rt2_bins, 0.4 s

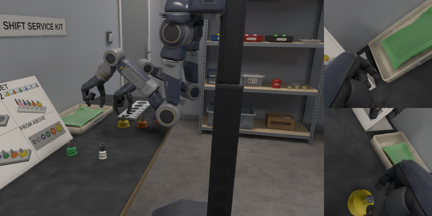R 362 30 76, 0 0 -100, 86 51 0, 19, tips 15 23 124, 15 71 125, 7 43 74, -9 41 66, -21 39 60. L 435 166 144, 0 -9 -100, -100 3 0, 25, tips 15 -19 124, 15 -75 125, 6 -44 74, -9 -40 66, -21 -39 60. Base. Camera -74 1158 448, 20 -94 -28, -98 -22 1

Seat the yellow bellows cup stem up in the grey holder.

0 127 129 108 128 128 128 229 128 132 128 128 124 128 128 128 128 128 128 128 128 128 128 128 182 114 128 128 128 187 128 128 128 128 128 128 128 128 128 128 128 128 128 128 128 128 128 128
